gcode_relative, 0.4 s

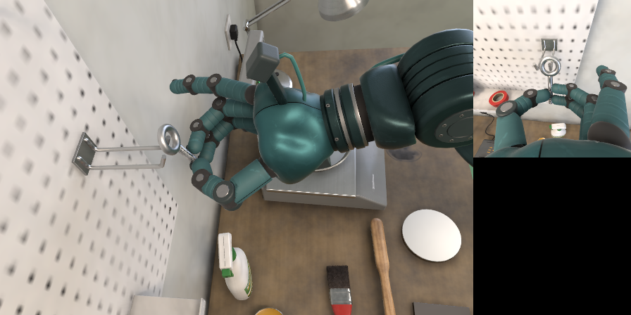R 720 67 655, 95 9 -30, 9 -100 0, 2, tips 0 -13 129, 35 78 145, 12 7 131, -12 7 130, -35 78 145. Camera 609 268 985, 17 -52 -84, -99 -9 -14

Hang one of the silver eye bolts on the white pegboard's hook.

G91 G1 X7.2 Y0.3 Z-9.9 A0.0 B0.0 C0.0 S0.0
